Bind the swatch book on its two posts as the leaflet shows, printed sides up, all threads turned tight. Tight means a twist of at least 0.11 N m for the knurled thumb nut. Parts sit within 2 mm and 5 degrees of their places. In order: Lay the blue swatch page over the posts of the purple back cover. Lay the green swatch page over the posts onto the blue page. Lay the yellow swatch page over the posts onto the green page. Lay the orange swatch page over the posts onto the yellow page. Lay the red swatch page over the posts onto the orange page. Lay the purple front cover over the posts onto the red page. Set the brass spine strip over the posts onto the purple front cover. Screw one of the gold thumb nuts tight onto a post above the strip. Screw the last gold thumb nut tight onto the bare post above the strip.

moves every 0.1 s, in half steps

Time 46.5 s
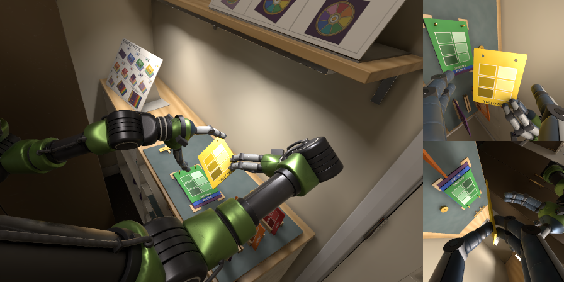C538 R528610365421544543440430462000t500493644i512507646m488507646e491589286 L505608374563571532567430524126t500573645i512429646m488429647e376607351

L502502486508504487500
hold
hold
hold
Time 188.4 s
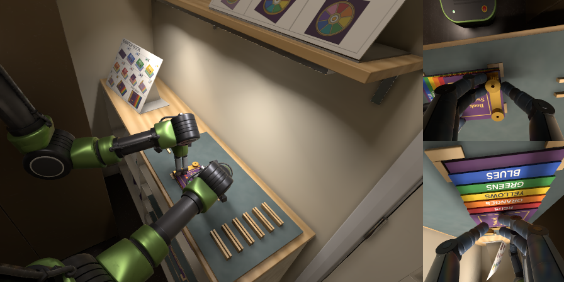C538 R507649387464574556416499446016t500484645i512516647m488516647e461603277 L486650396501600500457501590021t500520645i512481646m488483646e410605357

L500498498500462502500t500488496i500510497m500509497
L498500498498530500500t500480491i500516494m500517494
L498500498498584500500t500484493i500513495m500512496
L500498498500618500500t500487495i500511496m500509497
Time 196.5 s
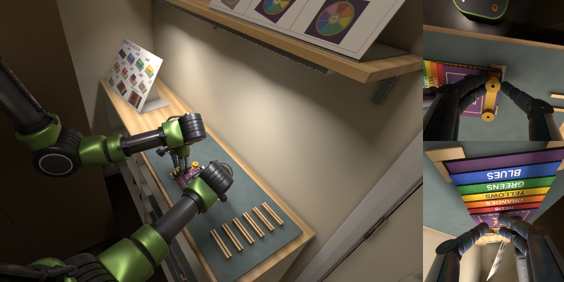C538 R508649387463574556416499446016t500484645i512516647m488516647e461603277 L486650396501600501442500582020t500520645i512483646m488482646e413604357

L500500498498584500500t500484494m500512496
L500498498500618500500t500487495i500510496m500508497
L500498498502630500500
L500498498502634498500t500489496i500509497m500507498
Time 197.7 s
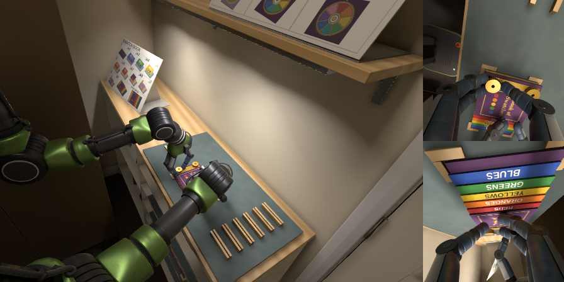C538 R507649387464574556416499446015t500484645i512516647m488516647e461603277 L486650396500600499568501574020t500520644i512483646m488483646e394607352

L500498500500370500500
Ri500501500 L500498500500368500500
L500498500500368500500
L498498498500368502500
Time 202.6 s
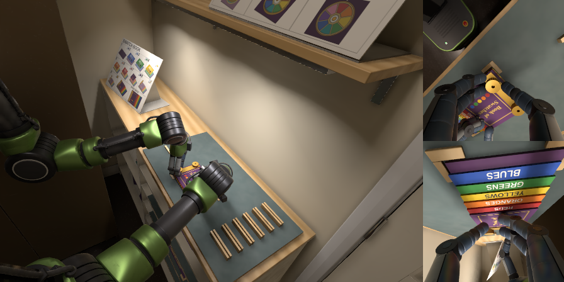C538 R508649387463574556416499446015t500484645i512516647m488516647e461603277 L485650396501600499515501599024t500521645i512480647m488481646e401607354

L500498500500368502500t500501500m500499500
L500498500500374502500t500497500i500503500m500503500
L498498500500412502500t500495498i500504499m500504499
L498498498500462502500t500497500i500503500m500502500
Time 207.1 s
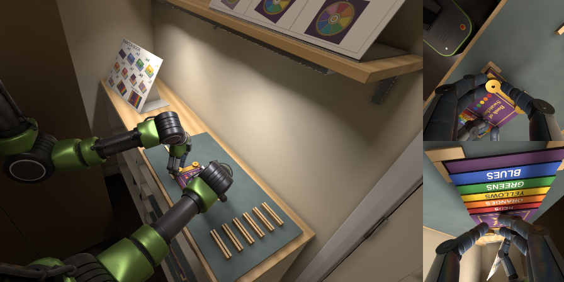C538 R508649387464574556416499446016t500484645i512516647m488516647e461603277 L486650396501600499525501597021t500520644i512482646m488482645e398607353

L500498500500366502500
L500498498500368502500t500499499
L500498498500376502500t500502501i500501501m500501501
L498498498500412502500t500497499i500502499m500501500
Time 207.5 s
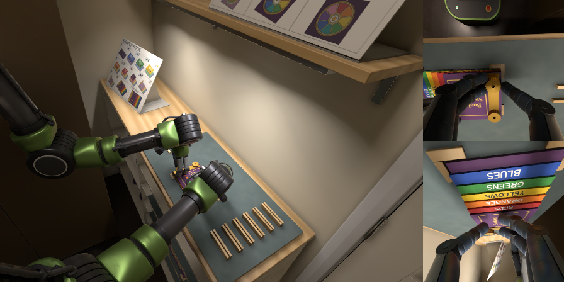C538 R508649387464574556416499446016t500484645i512516647m488516647e461603277 L486650396501600500457501590021t500520644i512482646m488482645e410605357

L498498500500462502500t500488496i500509497m500508498
L500498500500530500500t500479491i500516494m500515494
Ri500501500 L500500500500586500500t500482492i500513495m500513495
L500498498500620500500t500484494i500512496m500511496
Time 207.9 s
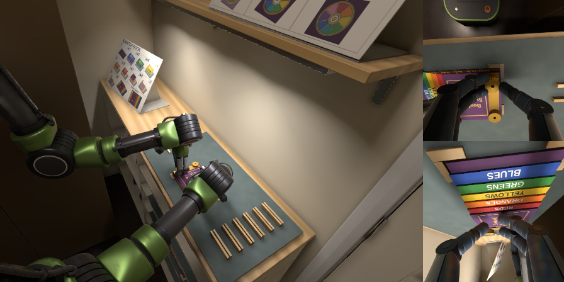C538 R508649387463574556416499446016t500484645i512516647m488516647e461603277 L486650396500600500467501595015t500517643i512485645m488485645e410605356

L500498498500632500500t500485495m500510497
L500498498502634500500t500486495i500510497m500509497
Ri500501501 L500498498502634498500t500486495
L500498498502634498500t500488495i500509497m500508497
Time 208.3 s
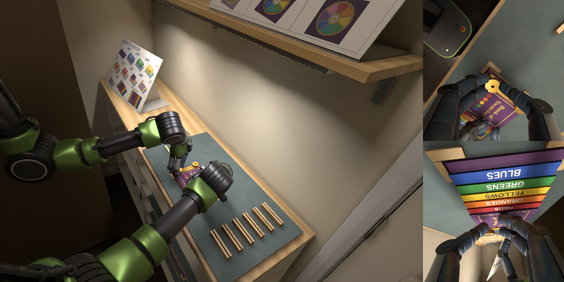C538 R508649387463574556416499446016t500484645i512516646m488516647e461603277 L486650396499600499545501589015t500517644i512485645m488485645e399607354

L500498498501626496500t500491497i500507498m500506498
L500498498501588496500t500497499i500502499m500502499
L500498498501538496500t500501500i500499500m500499500
L500498498500470498500t500502500i500498500m500498500
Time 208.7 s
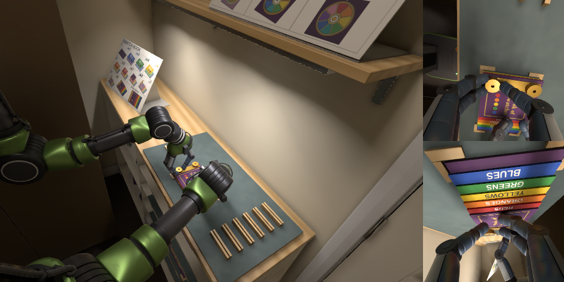C538 R507649387464574556416499446015t500484645i512516646m488516647e461603277 L486650396500600500580500560018t500519644i512484646m488484645e393608352

L498500498498416500500
L500500500500382500500m500499500
L498500500500370500500
L500498500502368500500
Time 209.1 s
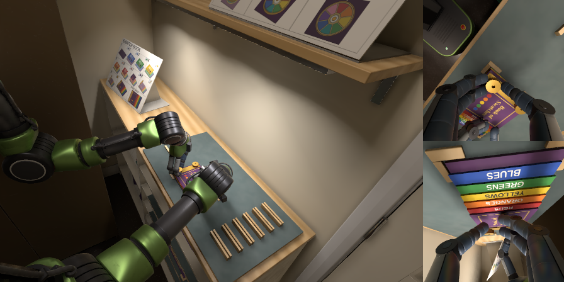C538 R508649387463574556416499446016t500484645i512516646m488516647e461603277 L486650396500600499534501594021t500520644i512483646m488483645e398607353

L500498500500368500500
L500498500500368502500
L500498500500376502500t500503501i500500501m500500501
L500498500500412502500t500496499i500503500m500503500
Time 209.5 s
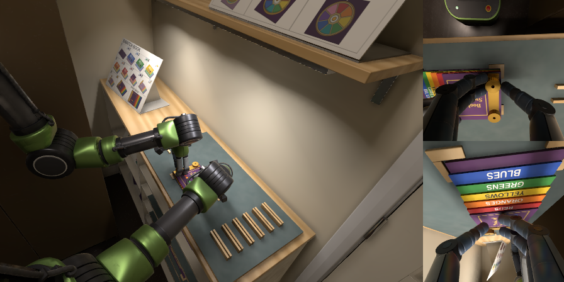C538 R508649387464574556416499446016t500484645i512516646m488516647e461603277 L486650396501600500450500587022t500521645i512482646m488482646e410605356

L500498500500462502500t500486495i500510497m500510497
L500498498498530500500t500477490i500518493m500517493
L500498498500584500500t500481492i500515494m500514494
Ri500500501 L500498498500620500500t500484494m500512496
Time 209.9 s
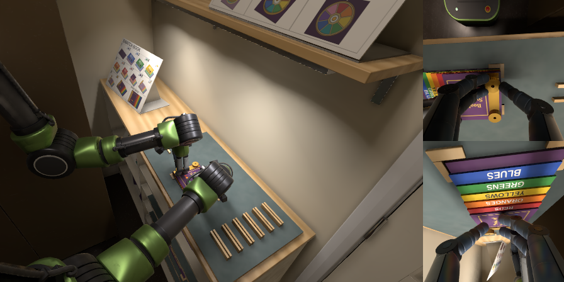C538 R508649387463574556416499446016t500484645i512516647m488516647e461603277 L486650396501600499459501591015t500517643i512485646m488486645e410605357

L500498498502632500500t500486495i500512496m500510497
L500498498502634500500t500487495i500511496m500509497
L500498498502634498500t500488496i500510497m500508497
L500498498500634498500t500490497i500508497m500507498
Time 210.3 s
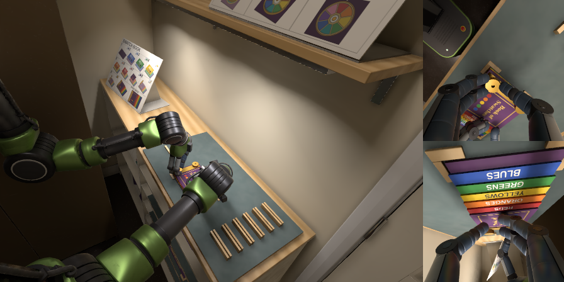C538 R508649387463574556416499446015t500484645i512516647m488516647e461603277 L486650396499600499545501589015t500518644i512485646m488486645e399607354

L500498498501626496500t500492498i500506498m500505499
L500498500501588496500t500497499i500502499m500502499
L500498500501538496500t500500499i500499500m500499500
Ri500501501 L500498500500472498500t500502500i500498500m500498500
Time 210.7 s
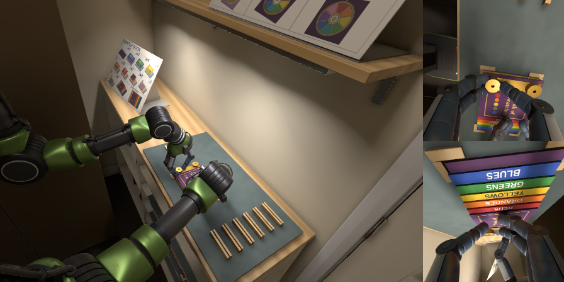C538 R507649387464574556416499446015t500484645i512516647m488516647e461603277 L486650396500600500580500560018t500519644i512483646m488484646e393608352

L498500500500418500500m500498500
L500498500500382500500t500501500
L500498500500370500500i500499500
L500498500500368500500
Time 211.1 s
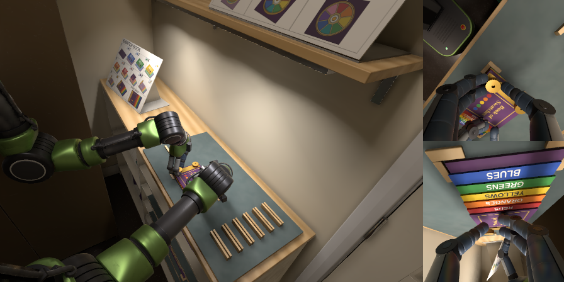C538 R508649387463574556416499446015t500484645i512516647m488516647e461603277 L486650396501600499525501597021t500520644i512483646m488483646e398607353

L500498500500368500500
L500498498500366502500
L498498498500374502500t500499502i500501501m500500501
L498498500500412502500t500498502
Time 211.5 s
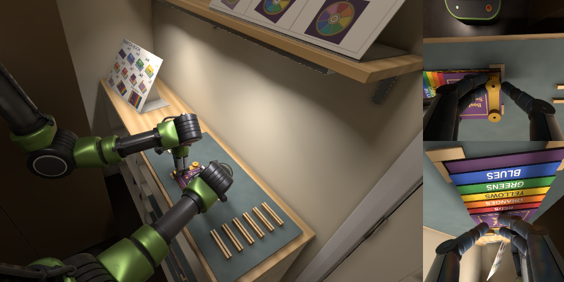C538 R508649387464574556416499446015t500484645i512516647m488516647e461603277 L486650396501600500457501590021t500521645i512482646m488482646e410605356

Ri500501501 L498498500500462502500t500499500i500501500m500501500
L500498500500530502500t500492497i500507498m500507498
L500500498500584502500i500508498m500508498
L500500498500620500500t500497499i500505499m500504499
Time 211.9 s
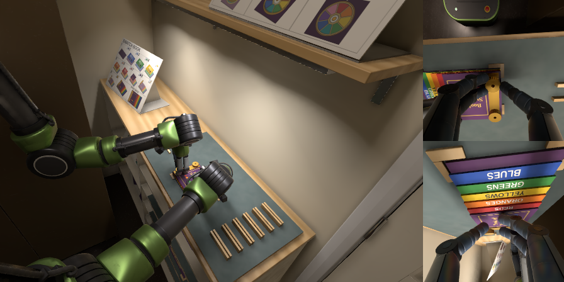C538 R508649387463574556416499446016t500484645i512516647m488516647e461603277 L486650396500600500468500595017t500518645i512484647m488485646e410605356

L500498498500630500500t500497499
L500498500500632500500
L500500500502632498500t500495499
L500500500502634498500i500503499
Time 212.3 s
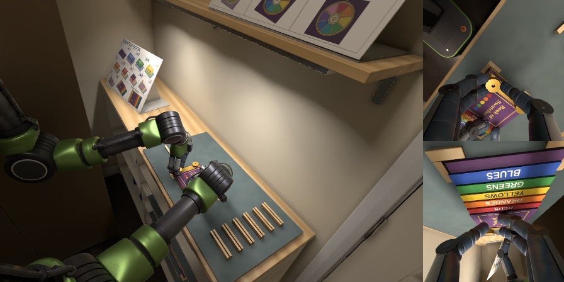C538 R508649387463574556416499446015t500484645i512516647m488516647e461603277 L486650396499600499545501589017t500519645i512484647m488485646e399607354

L500500500501626496500t500497499i500502499m500502500
L500498500501588496500t500499500i500501500m500501500
L500498500499546496500t500501500i500499500m500499500
L500500500500514498500t500503500i500498500m500498500
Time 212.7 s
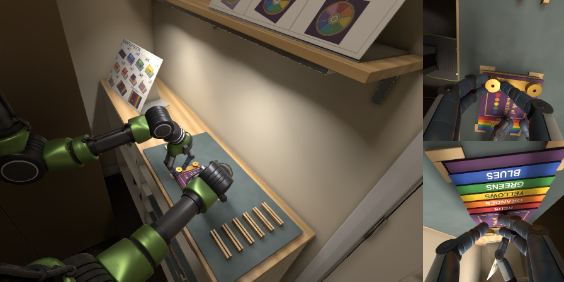C538 R508649387464574556416499446015t500484645i512516647m488516647e461603277 L486650396500600500582500557019t500520645i512483647m488484646e393608352

Lt500504500i500497500m500497500
Ri500502500 Lt500503500
L498500498t500500499
Lt500499500
L498500498500492500500
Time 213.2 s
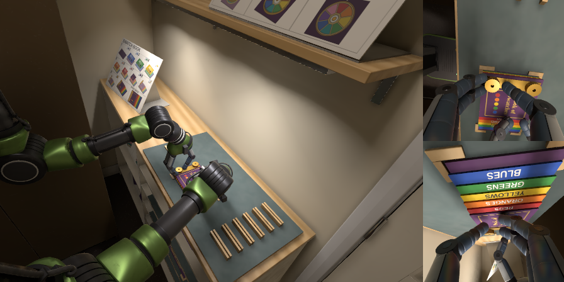C538 R508649387463574556416499446016t500484645i512516646m488516647e461603277 L486650396500600500582500557023t500522645i512481647m488482647e393608352

L498500498500456500500i500498500
L498500498500414500500
Ri500501502 L500498498500382500500
L500498500500370500500i500499500
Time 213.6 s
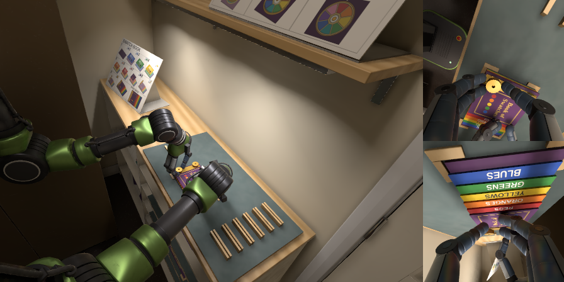C538 R507649387464574556416499446016t500484645i512516646m488516647e461603277 L486650396500600499561500579024t500521645i512480647m488482646e396607353

L500498500500366500500i500501500
L500498500500366500500i500499500m500498500
L500498498500368502500
L500498500500376502500t500497500i500503500m500502500
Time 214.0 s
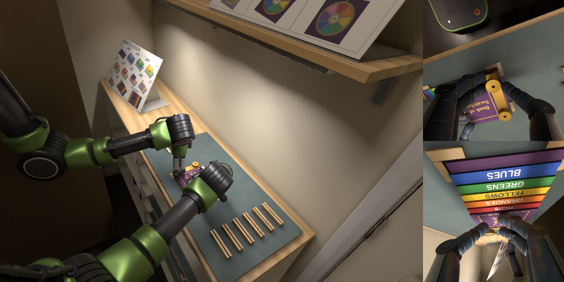C538 R508649387464574556416499446016t500484645i512516647m488516647e461603277 L485650396501600500475501597025t500522645i512479647m488481647e407606356

L500498500500412502500t500496499i500505499m500505499
L500498500500462502500t500498500i500503500m500503500
L500498498498530502500t500495498i500504498m500504498
L498500498498586500500t500489496i500507497m500507497
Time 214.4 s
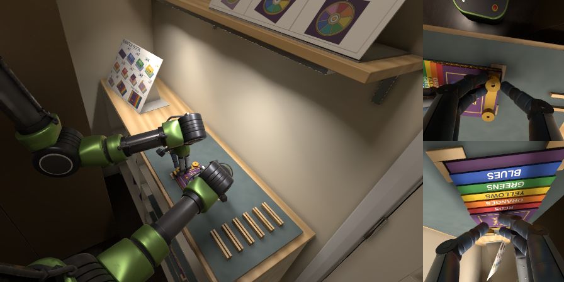C538 R508649387463574556416499446016t500484645i512516647m488516647e461603277 L486650396500600500446500584019t500519645i512483646m488484646e413605357

L498500498500620500500
L500498498502630500500t500488496i500508498m500507498
L500498498502632500500t500488496m500508498
L500498498502634498500
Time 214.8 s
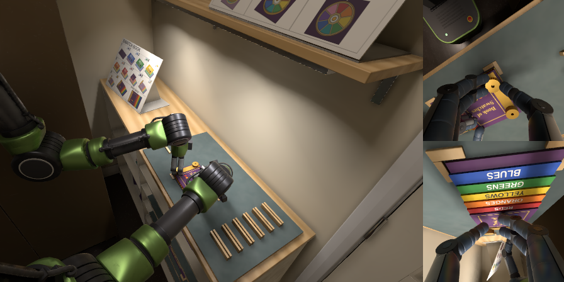C538 R508649387464574556416499446015t500484645i512516647m488516647e461603277 L486650396499600499517501599016t500518644i512485645m488485645e401607354

L500498498500634498500m500507498
L500498498501626496500t500492497i500505498m500505498
L500498498501588496500t500497499i500501499m500502499
L500498498501538496500t500501500i500499500m500499500
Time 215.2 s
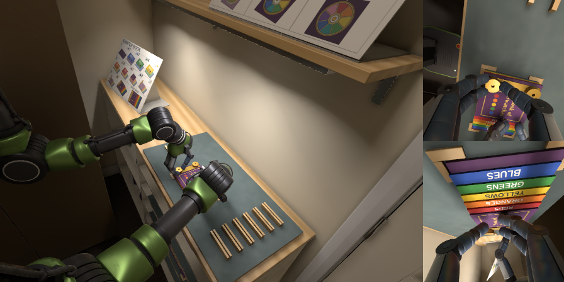C538 R508649387463574556416499446015t500484645i512516647m488516647e461603277 L486650396500600500578500562017t500518644i512484646m488485646e393608352

L500498498500470498500t500502500i500498500m500498500
L498498498498416500500t500502500i500498500m500498500
Ri500502500 L500498500498382500500m500498500
L500498500500370500500
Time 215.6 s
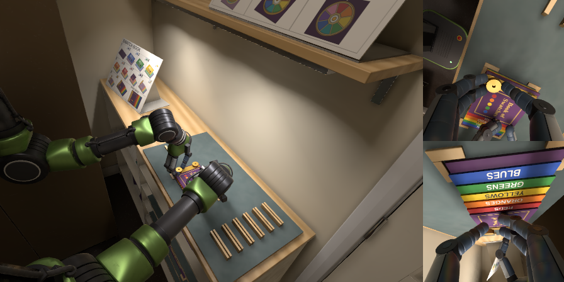C538 R508649387464574556416499446015t500484645i512516647m488516647e461603277 L486650396500600499560501580021t500521645i512482646m488483646e396607353

L500498500502368500500
L500498500502368502500
L500498500500368502500i500498500m500498500
L500498500500374502500t500498501i500502501m500502501
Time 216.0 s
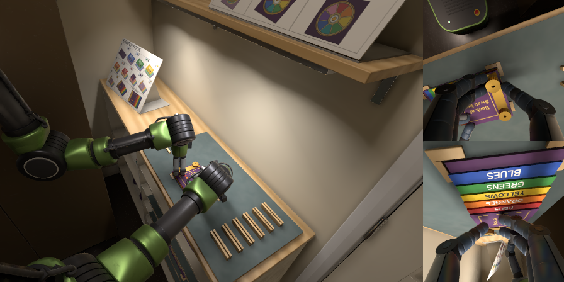C538 R508649387464574556416499446016t500484645i512516646m488516647e461603277 L486650396501600500475501597022t500521645i512482646m488482646e407606356

L498498498500412502500t500497501
Ri500501502 L498498498500462502500t500497501
L498498498498530502500t500496499i500502499m500502499
L500500498498584500500t500490496i500507497m500507497
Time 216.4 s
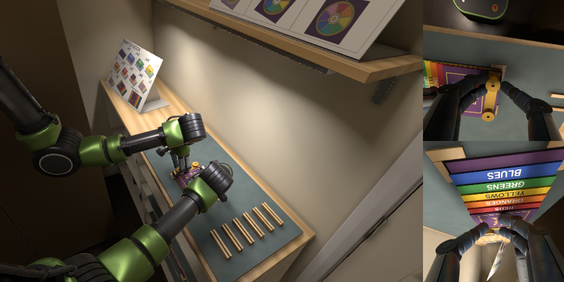C538 R508649387463574556416499446016t500484645i512516646m488516647e461603277 L486650396500600500446500584019t500519646i512483647m488484647e412605357

L500500498500620500500t500486494i500510496m500509496
L500500498500632500500t500489495i500507497m500507497
L500498498502634500500t500489496i500507498m500507498
L500498498502634498500
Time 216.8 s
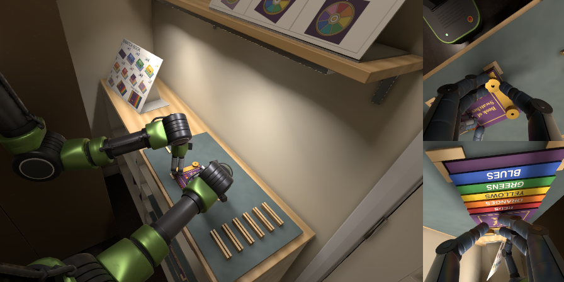C538 R508649387464574556416499446015t500484645i512516647m488516647e461603277 L486650396499600499507501600016t500518645i512485646m488485645e402607354

L499498496501634496500t500488496i500508498m500508498
L500498498501626496500t500491497i500506498m500506498
L500498498501588496500t500497499i500502499m500502499
L500498500502546498500t500501500i500499500m500499500
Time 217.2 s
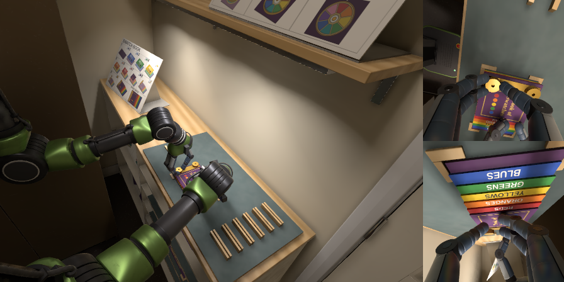C538 R508649387464574556416499446015t500484645i512516647m488516647e461603277 L486650396499600500575501566016t500518645i512485646m488486646e393608352

Lt500502500i500498500m500497500
Lt500503500i500497500m500497500
hold
Ri500502501 Lt500501500
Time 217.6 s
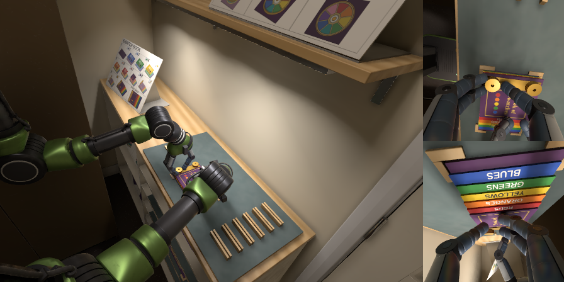C538 R508649387463574556416499446015t500484645i512516647m488516647e461603277 L486650396500600500582500557023t500521645i512481646m488482646e393608352

hold
L498498498498492500500i500499500m500498500
L498498498498456500500t500501500i500498500m500497500
L498498498498414500500
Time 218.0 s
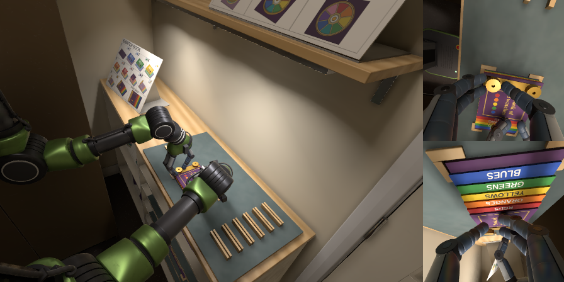C538 R508649387464574556416499446016t500484645i512516647m488516647e461603277 L486650396500600499578500563024t500521645i512480646m488481646e393608352

L500500498500382500500
L500498500502370500500
L500498502502368500500
L500498500502366502500
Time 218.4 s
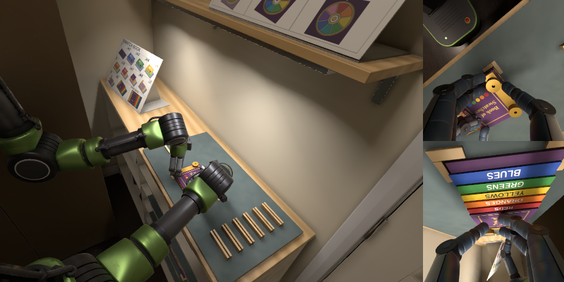C538 R508649387464574556416499446016t500484645i512516647m488516647e461603277 L486650396501600499505501600026t500522645i512479646m488479646e401607354

L500498500500366502500m500500501
L498498500500374502500
L498498500500412502500
hold
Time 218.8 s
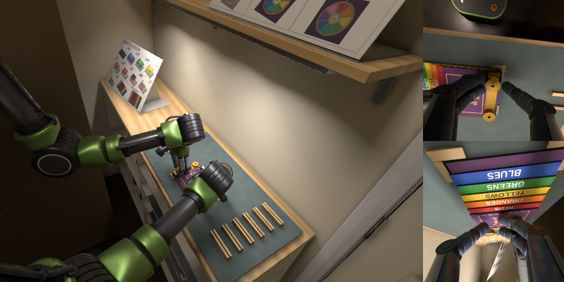C538 R508649387463574556416499446016t500484645i512516647m488516647e461603277 L486650396501600501442500582026t500522645i512479646m488479647e412605357

Ri500501500
L498498498t500497501i500503501m500505500
Lt500496501i500504501m500506500
hold
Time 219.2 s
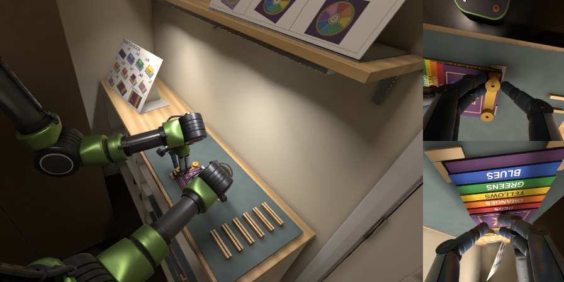C538 R507649387464574556416499446016t500484645i512516646m488516647e461603277 L485649396500600500440500580021t500520646i512481647m488483647e413604358

Lt500497500i500502500m500501500
Lt500491496i500506497m500507497
Lt500488495i500509497m500510496
Ri500501502 L500500498500502500500t500492496i500506498m500507497
L500498498500518500500t500491496i500506498m500508497
L500498498500538500500t500489495i500508497m500510496
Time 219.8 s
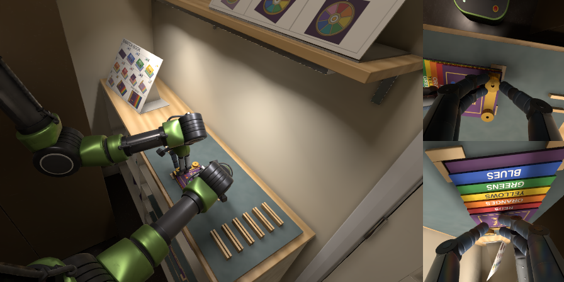C538 R508649387464574556416499446016t500484645i512516646m488516647e461603277 L486650396500600500443500582016t500518645i512484646m488484646e413604357

L500498498500554500500t500486495i500509497m500511496
L500498498500558500500t500484494i500511496m500512496
L500498498500558498500t500482492i500513495m500515494
L500498498500558498500t500480491i500514494m500516494
